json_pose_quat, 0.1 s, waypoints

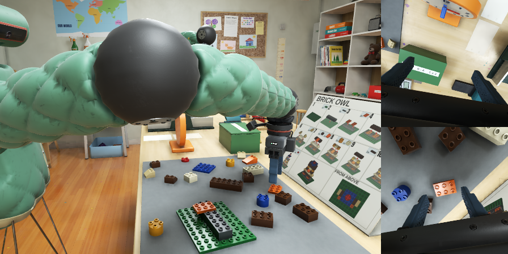R 860 -282 59, -1 0 -100, 69 72 -1, 62. L 824 252 294, 0 0 -100, 0 100 0, 110. Camera 446 -894 358, 25 94 -22, 97 -26 -1
{"right": {"position": [0.860, -0.282, 0.059], "rotation": [0.005, -0.374, -0.928, 0.002], "gripper": 0.062}, "left": {"position": [0.824, 0.252, 0.294], "rotation": [0.001, 0.000, -1.000, -0.001], "gripper": 0.110}}

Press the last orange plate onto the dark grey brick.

{"right": {"position": [0.862, -0.282, 0.059], "rotation": [0.002, -0.369, -0.929, 0.000]}, "left": {"rotation": [0.000, 0.000, -1.000, 0.000]}}
